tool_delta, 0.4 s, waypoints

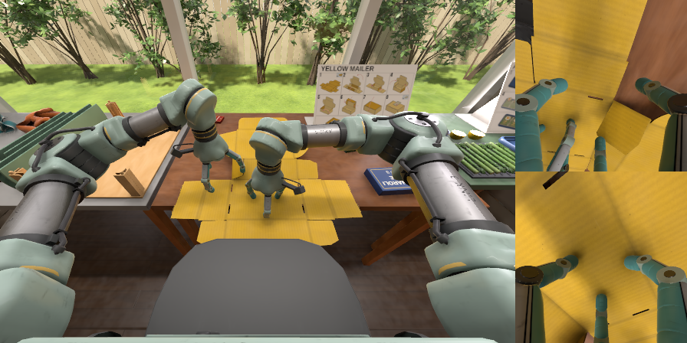R 26 457 309, -1 100 0, -87 -1 -50, 71, tips 0 -43 147, 37 22 146, -38 22 147. L -124 405 376, 5 100 2, -70 3 71, 112, tips 0 59 147, 50 -29 147, -65 -39 145. Base. Head 0 46. Camera 1219, 0 72 69, 100 0 0

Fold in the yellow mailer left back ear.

R529430477501501500518t500496500i509503502m492506500 L512447481492495488481t500499501i491505500m510508502 B500500500
